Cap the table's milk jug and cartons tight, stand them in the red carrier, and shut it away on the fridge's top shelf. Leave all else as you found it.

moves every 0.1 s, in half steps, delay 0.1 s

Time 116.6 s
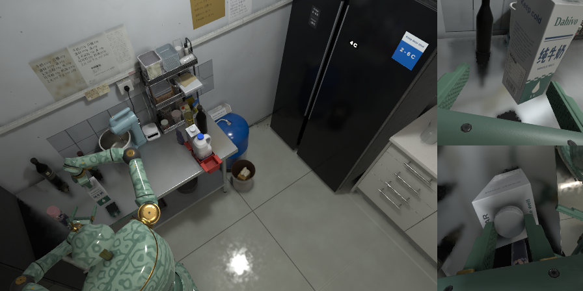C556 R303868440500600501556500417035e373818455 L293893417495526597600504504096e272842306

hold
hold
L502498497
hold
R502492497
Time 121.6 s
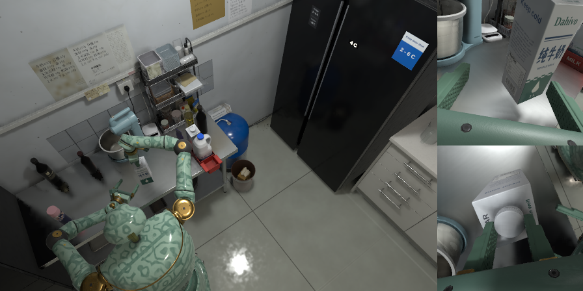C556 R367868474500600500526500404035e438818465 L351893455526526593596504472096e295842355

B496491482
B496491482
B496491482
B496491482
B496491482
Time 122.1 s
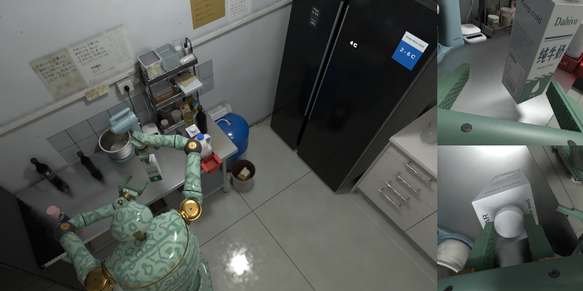C556 R382868478500600500519500402035e453818465 L365893461532526591594504465096e303842366

B496491483
B496492484
B496492485
B497493486
B497494488
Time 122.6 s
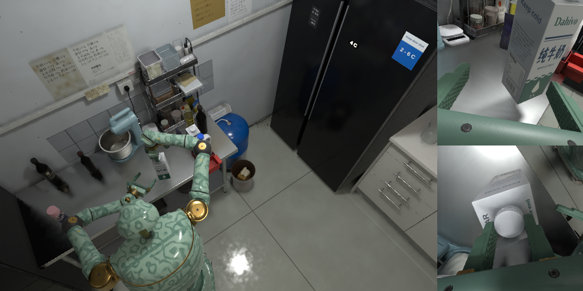C556 R395868481500600500514500401035e465818463 L377893465538526589592504460096e309842374

B498495490
B498495491
B498496492
B499497494
B499498496
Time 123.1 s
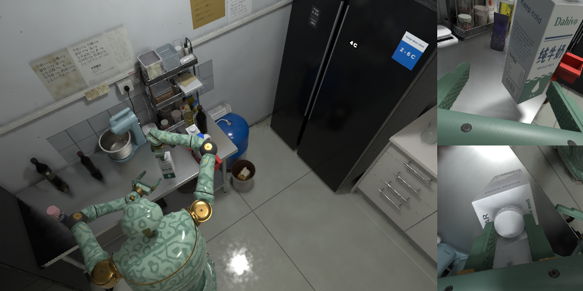C556 R402868482500600500511500401035e471818463 L383893467540526588590504457096e312842377

hold
L499498497
B500499498
B499497495
B498496492
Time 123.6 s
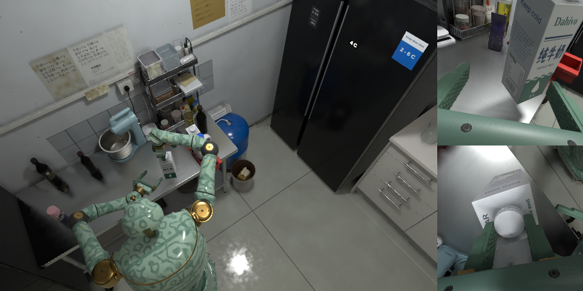C556 R403868482501600500510500400035e472818462 L384893467541526588590504457096e313842378

B498495490
B497494488
B497493487
B497492485
B497491484
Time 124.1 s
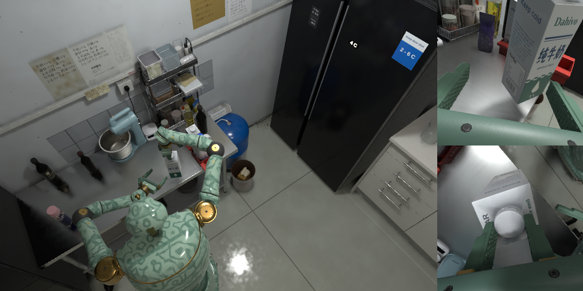C556 R414868484501600500505500400035e482818461 L394893469545526585588504452096e319842384

B496491483
B495491482
B495491482
B496491482
B497492483
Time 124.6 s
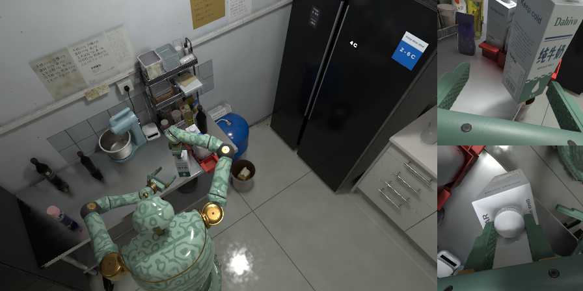C556 R429868485500600500499500400035e495818457 L408893471550526582585504447096e327842392

B497492484
B496492485
B496493486
B497494488
B498495490
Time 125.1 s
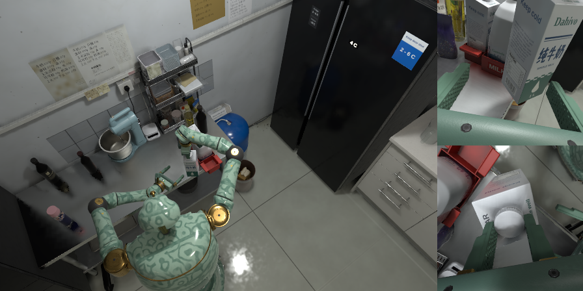C556 R440868485500600500494500400035e504818454 L418893473554526580582504443096e333842396

B499496492
B499497494
hold
hold
hold
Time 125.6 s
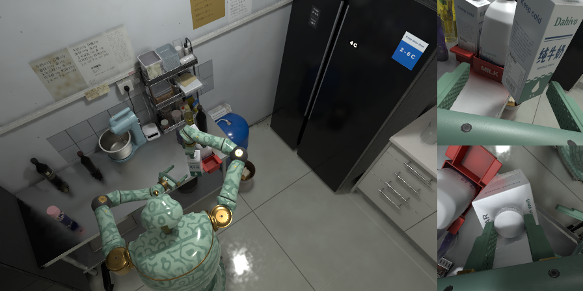C556 R444868485501600500492500400035e509818453 L423893473556526579581504441096e337842399

hold
hold
hold
R508492503500494500500 L505486496502508501500
R518492509500486500500 L512470496504518500500
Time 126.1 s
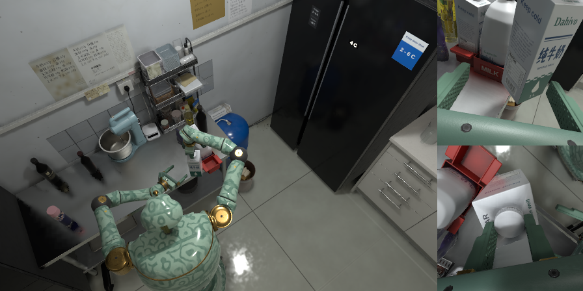C556 R444868485501600500492500400035e509818453 L423893473557526578580504441096e337842399

R538492522500476500500 L521446497509532501500
R556492531500464500500 L527432495510540499500
R570490539501454498500 L522438495509536501500
R575490543501450498500 L515456495506526502500
R572490543501452498500 L508476495504514500500
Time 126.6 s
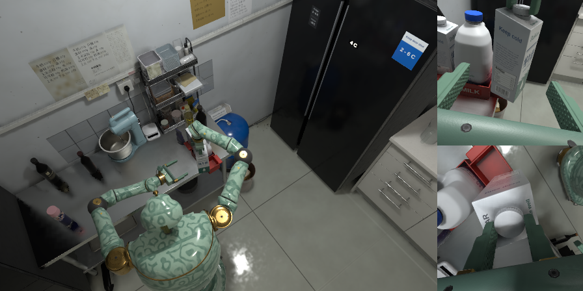C556 R457868493500600500522500402035e515818451 L428880473576522562561509422096e333843397

R564490538501458498500
R545490526501468498500
R529490514500480500500
R512492503500490500500
hold
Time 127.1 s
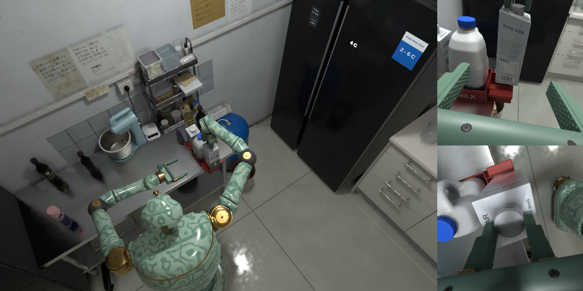C556 R470867501500600500550500413035e520818448 L428878473578521559558510419096e332846396

hold
hold
hold
R494492501
R490494505
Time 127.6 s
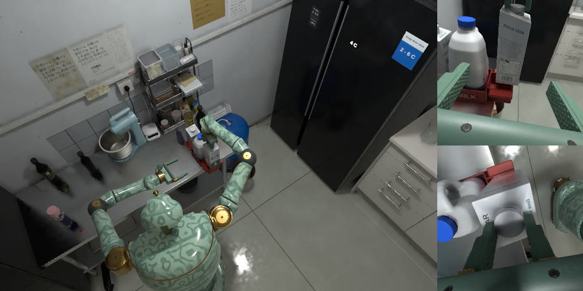C556 R470868501500600500550500413035e520818448 L428878473578521559558510419096e332846396

R482498510502498501500
R478500512
R482506510
R488512504
R496514500
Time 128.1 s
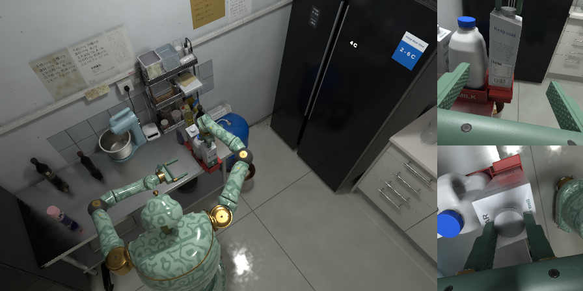C556 R465870504499600500550500414035e515818450 L428878473578521559558510419096e332846396

R499510497
R502504497
R501506498
hold
R499506497
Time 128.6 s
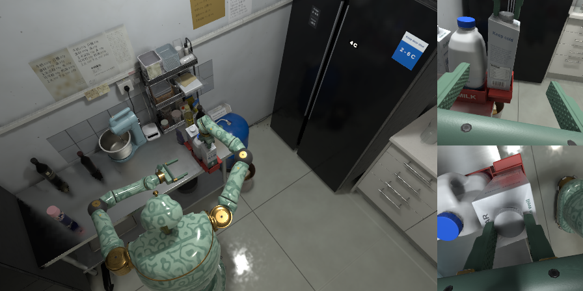C556 R465872504499600500550501414035e515820451 L428878472578521559558510419096e332846396

hold
hold
R501502498499498497500
R501496498
R502488497
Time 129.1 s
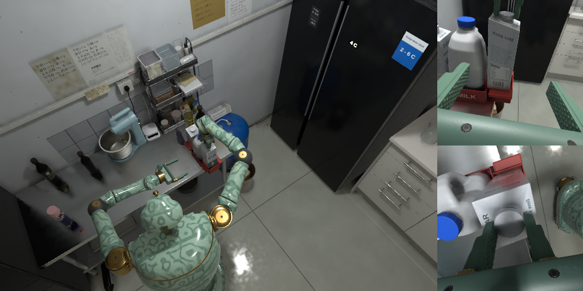C556 R465872504500600500551500414035e515820451 L428878473578521559558510419096e332846396

R502478497498500499500
R502472497
R499474497
hold
hold
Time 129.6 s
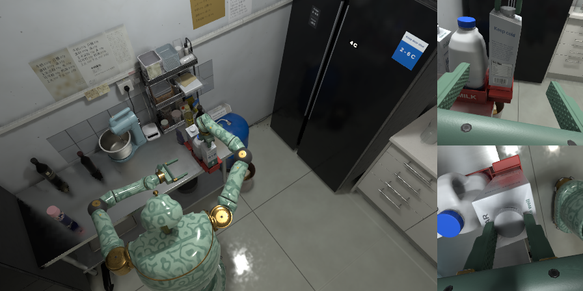C556 R465869504500600499551499414035e514818451 L428878473578521559558510419096e332846396

hold
R499498497
R498504496
R499510497
R498512499
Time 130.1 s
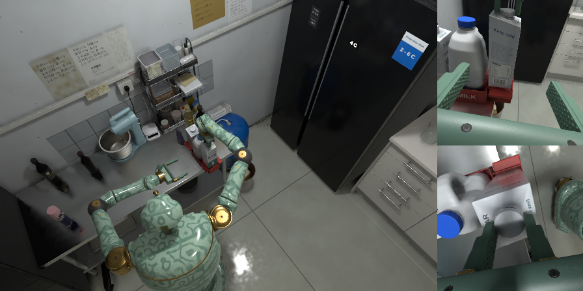C556 R465870504500600499551499414035e514819451 L428878473578521559558510419096e332846396

R499510497
R499504497
R499506497500502500500
hold
hold
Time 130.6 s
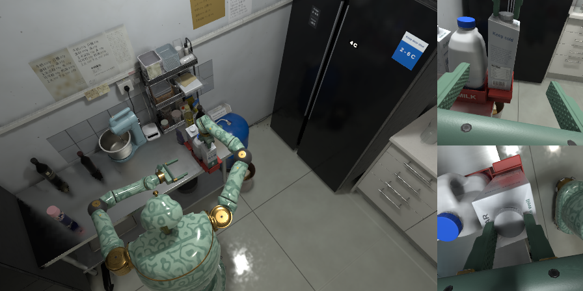C556 R465872504501600500551499414035e514820451 L428878472578521559558510419096e332846396

hold
R502498497
R502492497
R501484498
R499478497
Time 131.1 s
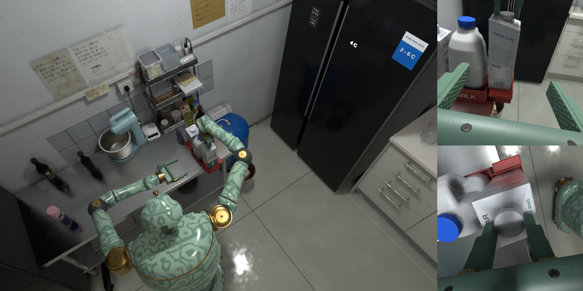C556 R465872504500600499550499414035e514820451 L428878473578521559558510419096e332846396

R499478497502500501500
hold
hold
hold
hold
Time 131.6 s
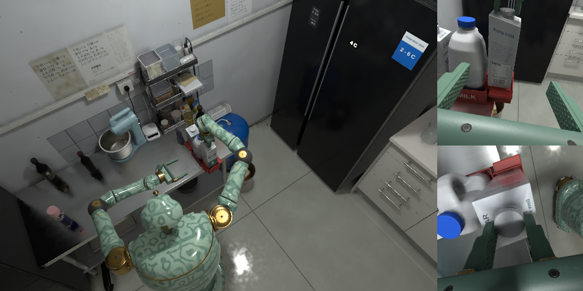C556 R465870504500600500550500414035e515819451 L428878473578521559558510419096e332846396

R500500496500502500500
R503510495
R505512496500502500500
R502506497
R500506496
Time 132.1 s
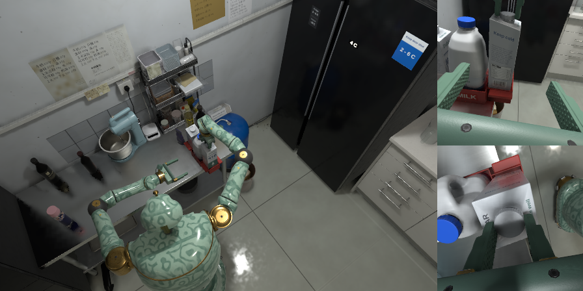C556 R466872504499600500549500413035e515820451 L428878473578521559558510419096e332846396

R499506497
hold
hold
R501504498
R501500498
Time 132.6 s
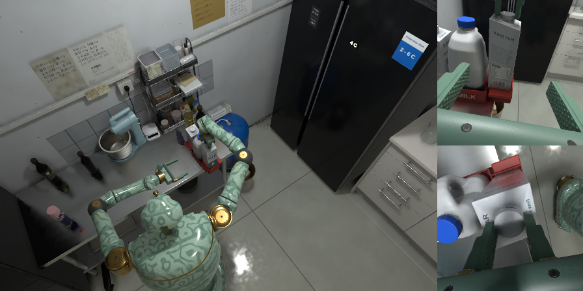C556 R466872504500600500549500413035e515820451 L428878472578521559558510419096e332846396

R503498499501500498500
R503496502
R505498503
R505504503
R504508500
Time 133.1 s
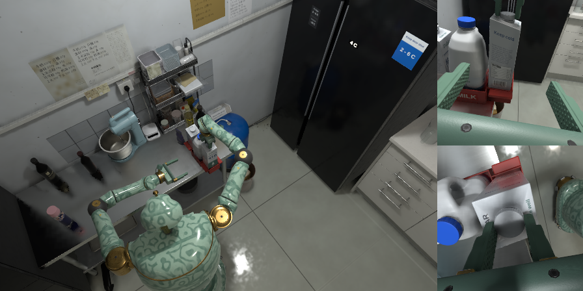C556 R467872504500600499549500413035e515820451 L428878473578521559558510419096e332846396

R503514499
R500516500
R500518500
hold
hold
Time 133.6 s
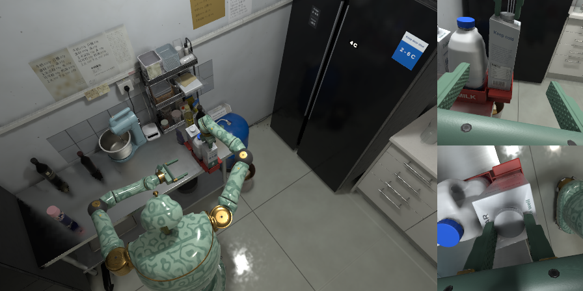C556 R467872504500600500549500413035e515820451 L428878472578521559558510419096e332846396

R498508499
R498498499
R498488499
R499480497
R499478497
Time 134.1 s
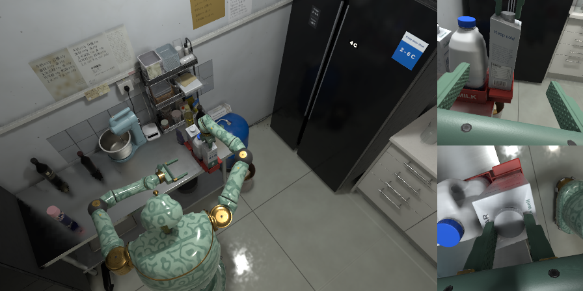C556 R467872505501600500549499413035e515820451 L428878473578521559558510419096e332846396

R499482497
hold
hold
hold
hold
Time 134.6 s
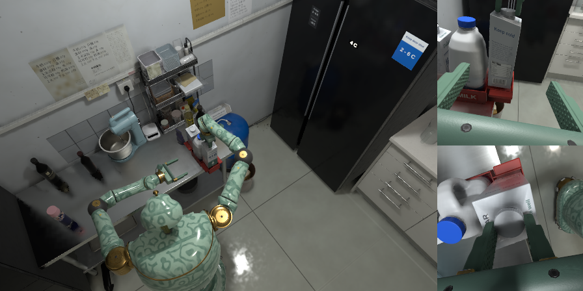C556 R467870505500600500549500413035e515819451 L428878473578521559558510419096e332846396

R502492497500498500500
R506492499500496500500
R504492500500496500500
R504492500500496500500
R503494499
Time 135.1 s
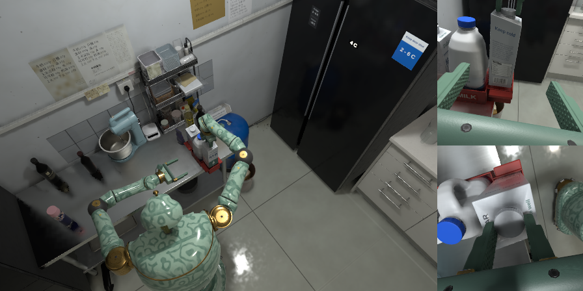C556 R468870505500600500551500414035e515819451 L428878473578521559558510419096e332846396

R502498497
R500502496
R499502497
R499502497
R499500497
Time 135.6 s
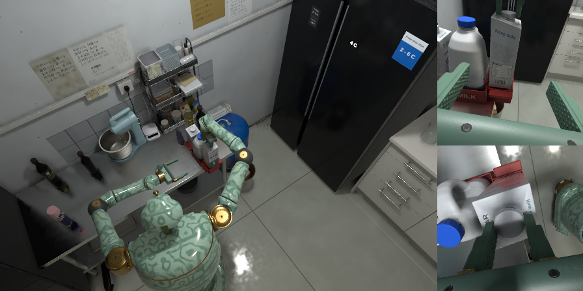C556 R468872505500600500552500414035e516820451 L428878473578521559558510419096e332846396

R499502497
R499500497
R499500497
hold
hold
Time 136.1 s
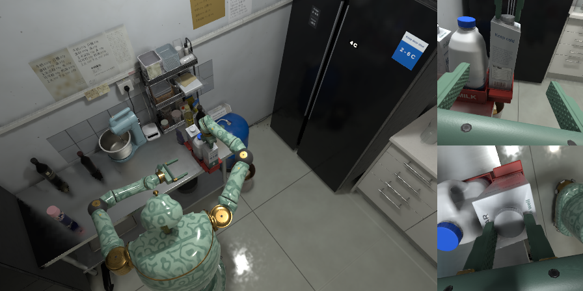C556 R468874505500600500552500414035e516821451 L428878473578521559558510419096e332846396

hold
R499500497
R499510497
R499528497
R499540497
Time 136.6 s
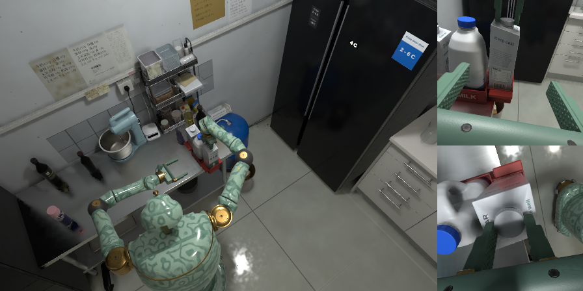C556 R468877505500600500552500414035e516822451 L428878473578521559558510419096e332846396

R499540497
R499530497
R499514497
R500504496
hold
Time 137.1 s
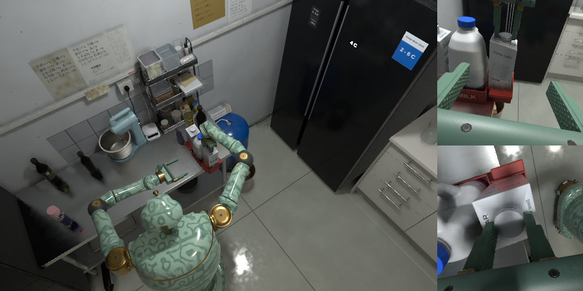C556 R468886505500600500552500414035e516827452 L428878473578521559558510419096e332846396

hold
hold
R501494498500500500500
hold
hold
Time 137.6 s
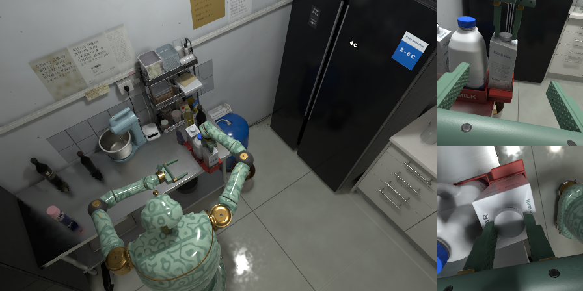C556 R468886505500600500552500414035e517827451 L428878473578521559558510419096e332846396

hold
R499492497
hold
hold
hold
